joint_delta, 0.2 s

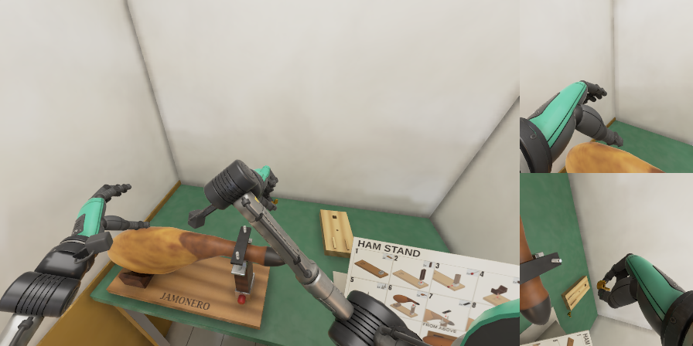R joints 25 2 -37 117 -34 -114 1, 438 -122 385, 4 -59 -80, 100 5 1, 4, tips 15 33 124, 16 59 125, 7 45 62, -10 42 56, -22 42 51. L joints -13 30 -2 130 -3 -31 67, 491 212 388, 71 -42 -57, -71 -41 -58, 93, tips 15 7 124, 21 -100 125, 4 -101 126, -12 -101 122, -27 -99 105. Torso joints 448. Base. Head -12 36. Camera 86 -17 743, 79 -17 -59, -21 -98 0

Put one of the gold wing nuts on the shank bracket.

R497468461468516534502496t502509497i501491497m500500500r499501499l500500500 L499501501500501501500501t500500500i500500500m500500500r500500500l499499499 B500500500 E501499
